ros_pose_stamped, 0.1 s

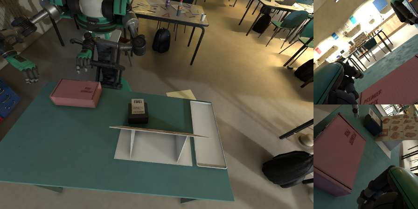R 629 -163 955, 24 -2 -97, 10 99 0, 0, tips 14 43 124, 21 53 126, 4 51 125, -12 51 122, -28 53 109. L 475 27 929, 53 4 -85, -85 -6 -53, 71, tips 15 11 123, 15 -105 124, 6 -44 78, -10 -40 75, -21 -37 76. Base. Camera 1165 471 1557, -62 6 -78, -7 99 13
right_pose: {position: {x: 0.6294, y: -0.1634, z: 0.9551}, orientation: {x: 0.052, y: 0.991, z: -0.004, w: 0.121}}
right_gripper: {position: 0.0000}
right_thumb: {thumb_x: 0.0144, thumb_y: 0.0433, thumb_z: 0.1238}
right_index: {index_x: 0.0214, index_y: 0.0528, index_z: 0.1261}
right_middle: {middle_x: 0.0040, middle_y: 0.0515, middle_z: 0.1251}
right_ring: {ring_x: -0.0125, ring_y: 0.0506, ring_z: 0.1216}
right_little: {little_x: -0.0276, little_y: 0.0530, little_z: 0.1092}
left_pose: {position: {x: 0.4752, y: 0.0272, z: 0.9288}, orientation: {x: -0.703, y: 0.656, z: -0.188, w: 0.201}}
left_gripper: {position: 0.0710}
left_thumb: {thumb_x: 0.0149, thumb_y: 0.0112, thumb_z: 0.1232}
left_index: {index_x: 0.0153, index_y: -0.1052, index_z: 0.1239}
left_middle: {middle_x: 0.0061, middle_y: -0.0443, middle_z: 0.0781}
left_ring: {ring_x: -0.0101, ring_y: -0.0398, ring_z: 0.0748}
left_little: {little_x: -0.0210, little_y: -0.0367, little_z: 0.0755}
base: {forward: 0.0000, left: 0.0000, turn_left: 0.000}

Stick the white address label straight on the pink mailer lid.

right_pose: {position: {x: 0.6294, y: -0.1634, z: 0.9550}, orientation: {x: 0.052, y: 0.991, z: -0.004, w: 0.121}}
right_thumb: {thumb_x: 0.0151, thumb_y: 0.0462, thumb_z: 0.1229}
right_index: {index_x: 0.0210, index_y: 0.0500, index_z: 0.1251}
right_middle: {middle_x: 0.0041, middle_y: 0.0508, middle_z: 0.1248}
right_little: {little_x: -0.0277, little_y: 0.0525, little_z: 0.1092}
left_gripper: {position: 0.0715}
left_thumb: {thumb_x: 0.0149, thumb_y: 0.0123, thumb_z: 0.1235}
left_index: {index_x: 0.0151, index_y: -0.1056, index_z: 0.1238}
left_middle: {middle_x: 0.0062, middle_y: -0.0434, middle_z: 0.0749}
left_ring: {ring_x: -0.0102, ring_y: -0.0397, ring_z: 0.0672}
left_little: {little_x: -0.0210, little_y: -0.0377, little_z: 0.0626}
base: {forward: -0.0001, left: 0.0001, turn_left: 0.000}
